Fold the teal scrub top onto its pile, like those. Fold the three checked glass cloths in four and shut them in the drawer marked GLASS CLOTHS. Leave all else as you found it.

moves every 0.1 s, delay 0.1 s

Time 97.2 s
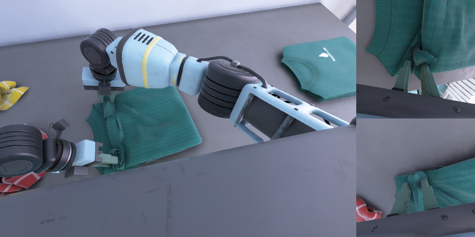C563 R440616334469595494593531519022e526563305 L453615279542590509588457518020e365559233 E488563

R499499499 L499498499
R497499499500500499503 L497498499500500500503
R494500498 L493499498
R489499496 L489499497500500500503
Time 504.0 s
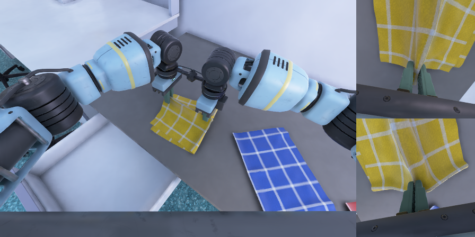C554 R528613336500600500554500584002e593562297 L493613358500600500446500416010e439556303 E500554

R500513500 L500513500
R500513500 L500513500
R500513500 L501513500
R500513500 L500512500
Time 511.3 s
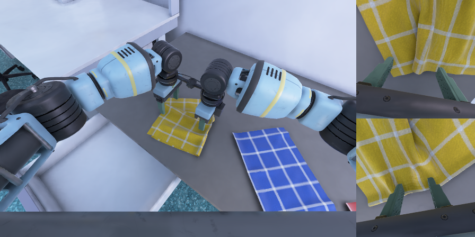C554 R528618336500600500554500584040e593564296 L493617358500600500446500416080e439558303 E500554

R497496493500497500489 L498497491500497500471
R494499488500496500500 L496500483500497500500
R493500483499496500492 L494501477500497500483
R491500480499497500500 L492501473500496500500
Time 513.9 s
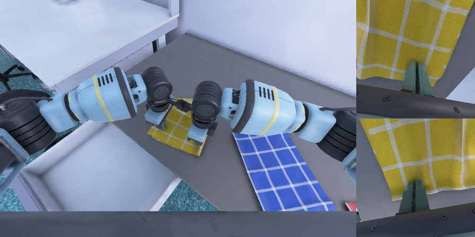C554 R521624320500600500543500590003e593569294 L487624336500600501458501409003e420567298 E500554

R500502500 L500502500
R500503500 L500502500
R500503500 L500503500
L500503500
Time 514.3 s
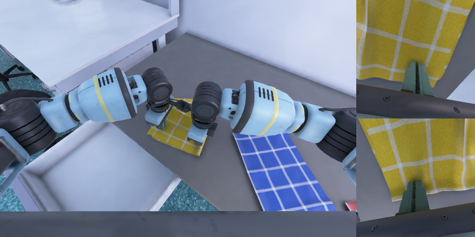C554 R521625320500600500543500590003e592569294 L487625336500600501458501409004e420567298 E500554

R500502500
R500502500
hold
hold
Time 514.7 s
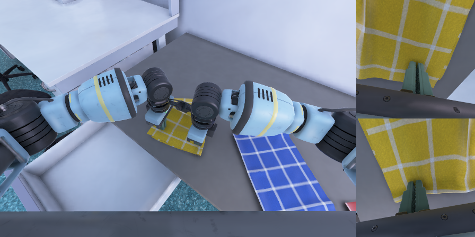C554 R521625320500600500543500590003e592569294 L487625336500600501458501409004e420567298 E500554

hold
R498501499 L498503499
R495502496500501500500 L495503498500502500500
R492502494500502500500 L493502497
R491502493500503500500 L491502496499502500500
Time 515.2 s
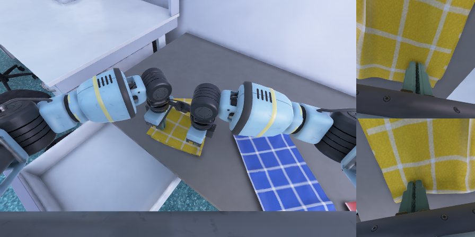C554 R519625319500600500544500590003e591570294 L486625335500600501456501410003e418567297 E500554

R489502493499503500500 L490503495499503500500
R488502492499503500500 L490503495500503500500
R488502491500503500500 L489503495500503500500
R487502490500503500500 L488503495499504500500
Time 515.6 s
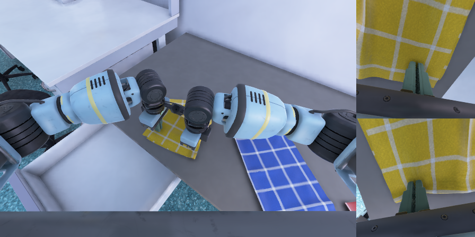C554 R515626316500600500548500588003e587571295 L482625333500600501453501412003e414567296 E500554

R487502490499504500500 L488503495499504500500
R486502490499504500500 L488503494500504500500
R486502490500504500500 L488503494500504500500
R486502490500503500500 L487503494499503501500
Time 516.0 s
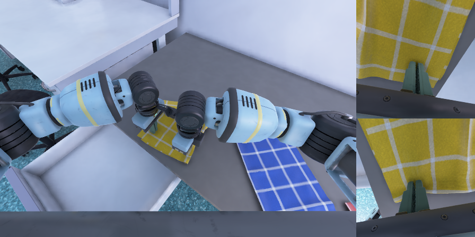C554 R509626312500600499553500585003e583573295 L477625331500600501448501415003e409567294 E500554

R486502490500503500500 L487503494499503501500
R486502490500504500500 L488503494500504500500
R486502490499504500500 L488503494500504500500
R486502491499503500500 L488503494499504500500
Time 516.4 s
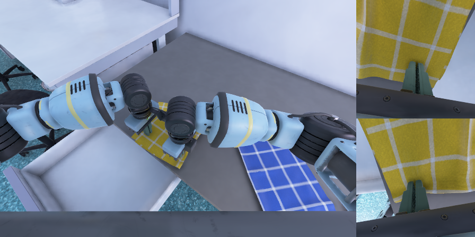C554 R503626308500600500557500582003e578575296 L473625329500600501443501418003e404567292 E500554

R487502491500503501500 L489503494499503500500
R488502491500503500500 L489503495500503500500
R488502492500503500500 L490503495500503500500
R489502493500503500500 L491503495499503500500
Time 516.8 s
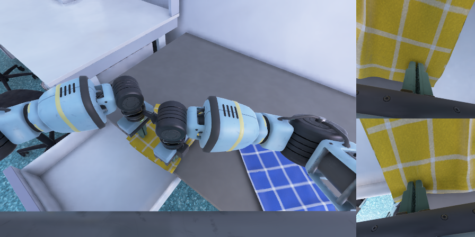C554 R498626305500600500561500579003e573576296 L468625327500600501439501421003e400566290 E500554

R491502494499502500500 L493503496499503501500
R493502495499502500500 L493503497
R496502496 L495503498500501500500
R498503498
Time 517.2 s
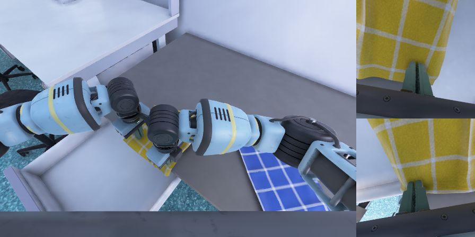C554 R494626302500600499564500577003e570577295 L465625326500600501437500423003e398566289 E500554

L499502499
hold
hold
hold
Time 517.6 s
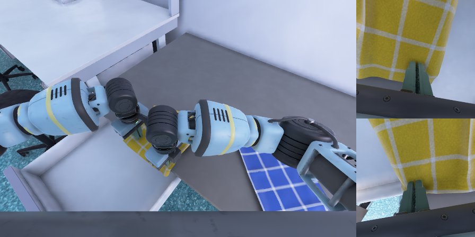C554 R494626302500600499564500577003e570577295 L465625326500600501436501423003e397566289 E500554

hold
hold
R500491500 L499491500
R500480500501500500513 L499480500500500500513
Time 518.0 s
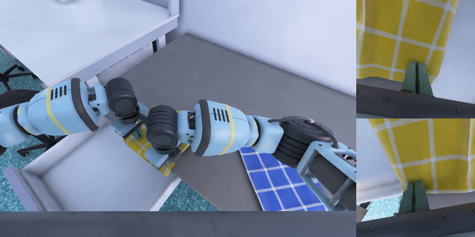C554 R494625302500600499564500577003e570576296 L465625325500600501436501423003e397565289 E500554

R501474500504500497500e496480511 L500473502504500497500
R503473500508500493521e492469515 L500473503508500493524
R505473500510500492500e490464514 L498473505510500491500
R506475499509500492500e491465512 L497475506509500492500
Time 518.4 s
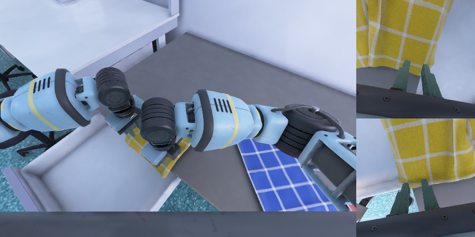C554 R495614302507599508564490576030e567564301 L465613326507599509437511423030e391561286 E500554

R505486499505500495500e494479507 L499485504505500495500
R502496500502500498500
hold
R500500500
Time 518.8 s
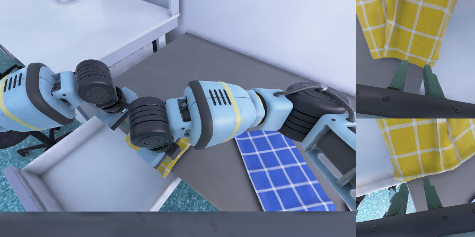C554 R496608302513598515563480575030e565559303 L465607328513598515438520424030e389560285 E500554

hold
B495504498
B485512494
L499500498501500500500 B474520490
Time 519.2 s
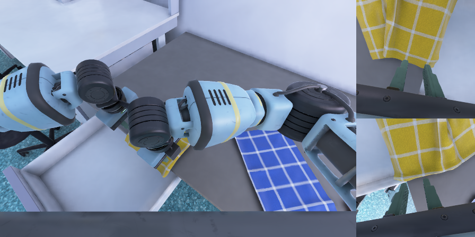C555 R496609301512598514563481575030e565559301 L464608327513598515438520424030e388560284 E500554

B466526487
L498499498 B463529486
B465528486
B470524488
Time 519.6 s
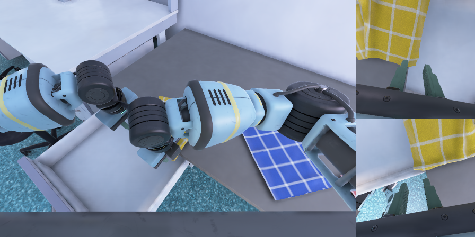C554 R497608302513598515563481575030e567559305 L465607328513598516438521425030e390560287 E500554

B479517491
B490508496
hold
hold
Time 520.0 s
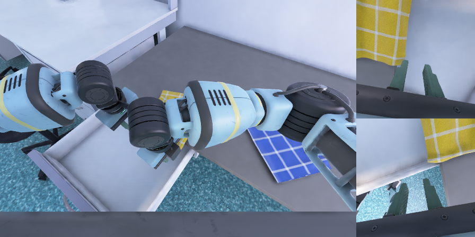C554 R497608302513598515563480575030e566559303 L465607328513598516438521425030e389560285 E500554

hold
hold
hold
hold
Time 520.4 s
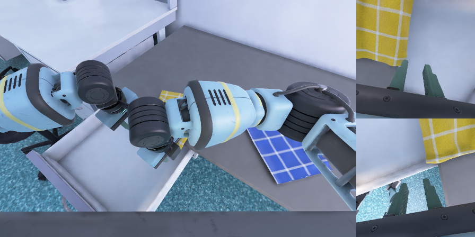C554 R497608302513598515563481575030e566559303 L465608328513598516438521425030e389560285 E500554

hold
R500503502505498497506e493491502 L500503501505500496506
R499506504511496494512e487479505 L500507502509500492512
R498507505513495492500e481475505 L499508503511499491500
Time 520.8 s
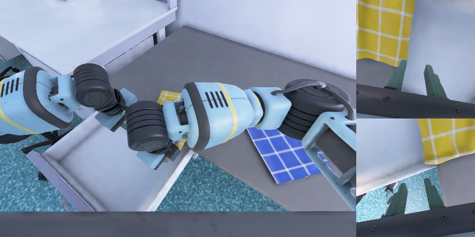C554 R496610303516596523559472575042e562555304 L465609328518596523439529426042e385561282 E500554

R500507505512495492506e480477503 L499507503511499491506
R500506505512496493500e479479501 L500506503511499491500
R500506505512496493505e476481499 L500507503512500491505
R499506505512495492500e477488498 L500507502512500491500
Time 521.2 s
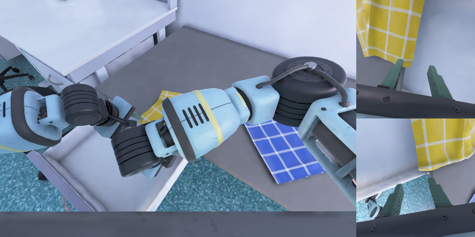C554 R496613305525587542550451572053e553545304 L464612330530587539445549432053e379565273 E500554

R499506505512495492506e477497496 L499506502511499491506
R499506504512495492500e480500496 L499506503511499491500
R499506505512495493506e479501495 L500506503511500491506
R499506505513495493500 L500506502511500491500
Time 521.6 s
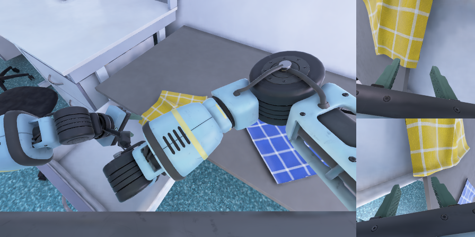C554 R496615307531576557539435566064e546544303 L464615331540576551453565440064e375568267 E500554

R498504504512496493500 L499505501510500491500
R498502502507498496500e491509496 L499503500506500494500
R500501500e503515499
R501501500500500500505e509517500 L501500501501500500505
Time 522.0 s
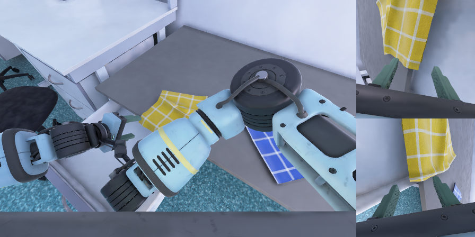C554 R495616308533565568530424557065e539548301 L464616331547565560460576449065e372571259 E500554

R500502501503498498500e499510498 L501502501503500498500
R499504503508496495500 L500505501507499494500
R498503502508497495500 L498505500507499494500
R499501501504499497500 L499501500
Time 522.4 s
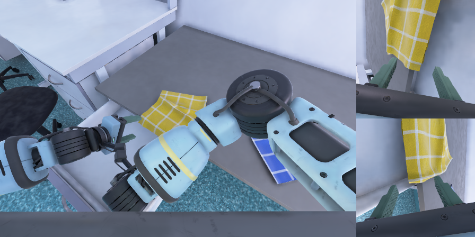C554 R495617309534557575524418552070e537551299 L464618332550557565465582455070e372574255 E500554

hold
hold
hold
hold
R503508504500500500506 L502508505502500499506
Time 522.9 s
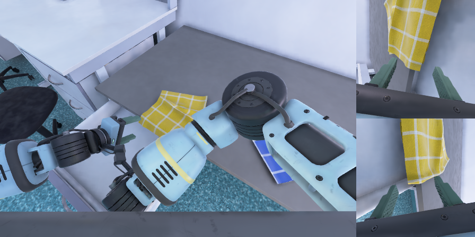C554 R495618309534556575523417551070e536551299 L464618332550557565465582455070e372574255 E500554

R507516509500501500511e505504501 L504515509503500498511
R509517512e505504501 L505516511503500497500
R509514513500501501504 L506513513504500497504
R509511513 L508511513504500497500
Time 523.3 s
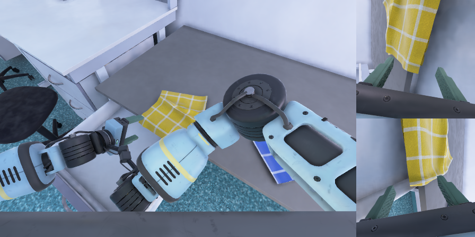C554 R498624313535556575524417551085e539553299 L465623336552552568468585459085e376580255 E500554

R510509513500501500500 L508508513503500497500
R510506514 L509506514
R510505515 L510504515501500500500
R512503516 L512503516
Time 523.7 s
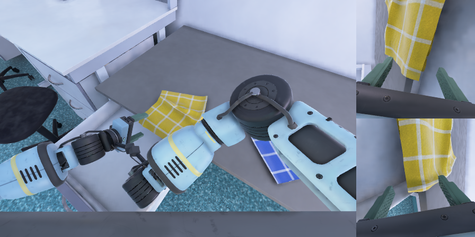C554 R502627319536556574525417551085e543554301 L469627342554548569471588462085e381585259 E500554

R512502515 L512502515
R507501510 L507501509
hold
hold
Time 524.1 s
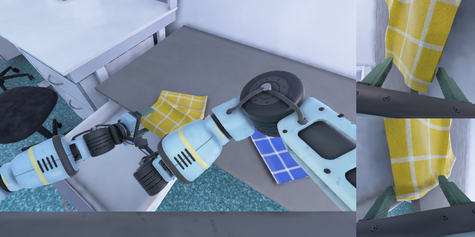C554 R506628324536557574525418551085e546553302 L473627347554548570471588462085e384586262 E500554

hold
R500496499500500500491 L500497499500500500491
R499493499500500500482 L500493499500500500482
R499492498e499492501 L499492498
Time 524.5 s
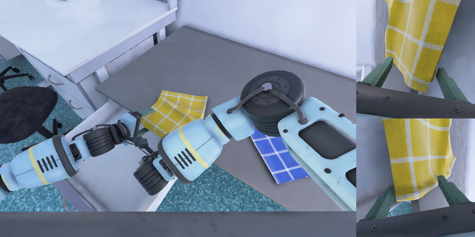C554 R506627324536556574525417551069e546552302 L473627347554548570471588462069e384585262 E500554

R499493498500500500491 L499494498500500500491
R499495498 L499496498
R500497498500500500492 L499497498500500500491
R499498498 L499498498
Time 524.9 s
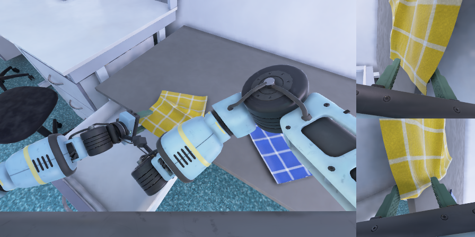C554 R506625323536556574525417551058e546550302 L473624346554548570471588462057e383584262 E500554

R499499498500500500491 L499500498500500500492
R499500498 L498500498
R499500498500500500492 L498500498500500500491
R499499497 L499500498
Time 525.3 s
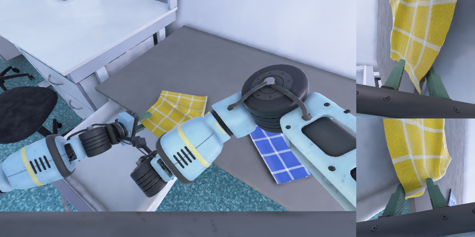C554 R505624322536556574525417551034e546550302 L472624345554548570471588462034e382584261 E500554

R499499497500500500490 L499500498500500500491
R498500497 L498500498
hold
R499500499 L499500499
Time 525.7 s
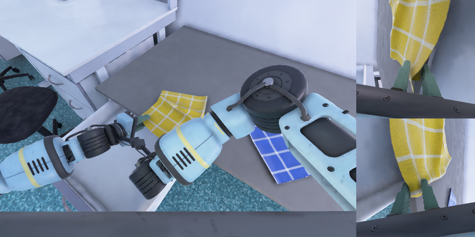C554 R505624321536557574525418551022e545551302 L471624344554548570471588462022e381584260 E500554

hold
hold
hold
R500501499500500500492 L500501500500500500490
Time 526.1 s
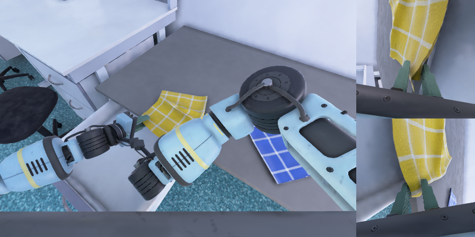C554 R504624321536556574525417551022e545551302 L471624344554548570471588462022e381584260 E500554

R500501498500500500490 L499501499499500500490
R500501498500500499490 L499501499499500500494
R499501498 L499501499500500500494
R499501498 L499502499500500500494
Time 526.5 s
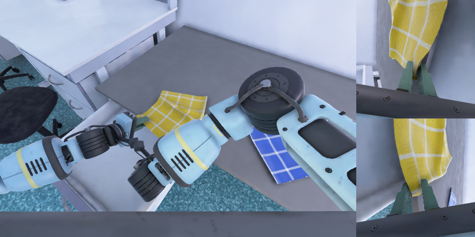C554 R504624320536556574524417551022e545551302 L471624344554548569471588462005e381583260 E500554

R500501498 L499501499
R500501499500499500491 L499501499
R500501500500499500493
R500500500500500500494
